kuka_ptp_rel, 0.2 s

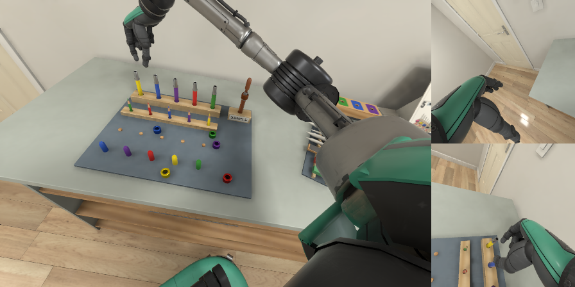R joints 92 32 -58 72 66 -77 20, 689 -148 973, -5 9 -99, 96 27 -2, 17, tips 15 24 125, 16 70 126, 6 43 74, -10 40 66, -22 39 60. L joints 146 48 -76 81 83 -115 45, 484 288 1289, 0 0 -100, -95 -30 0, 96, tips 15 12 123, 21 -106 124, 4 -106 125, -13 -107 122, -28 -104 102. Torso joints 171. Base. Head -32 39. Camera 165 -46 1210, 50 -42 -76, -52 -84 12

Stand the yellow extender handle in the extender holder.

R: PTP_REL {A1 -0.38, A2 -4.53, A3 0.39, A4 -9.37, A5 1.61, A6 3.59, A7 -7.42}
R: GRIP(15.8)
R: SET_thumb({thumb_x -0.1, thumb_y 0.4, thumb_z -0.4})
R: SET_index({index_x 0.1, index_y -4.5, index_z -0.4})
L: PTP_REL {A1 0.05, A2 0.03, A3 0.03, A4 0.09, A5 0.03, A6 -0.06, A7 0.06}
